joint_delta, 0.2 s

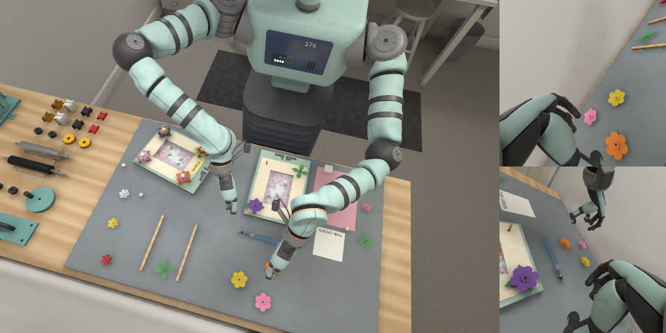R joints 97 53 -102 108 -140 51 -121, 514 -87 107, 0 0 -100, 91 42 0, 30, tips 13 11 91, 13 69 91, 5 37 62. L joints 67 26 -43 68 63 -81 55, 649 77 104, 0 0 -100, -97 24 0, 37, tips 13 -5 95, 13 -74 96, 5 -36 62. Torso joints 277. Base. Camera 811 13 911, -46 -8 -88, -24 97 4

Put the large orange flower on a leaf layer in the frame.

R500491500489507499495500t500500500i500500500m500500499 L500500501489502508489501t500500500i500500500m500500500 B500499500
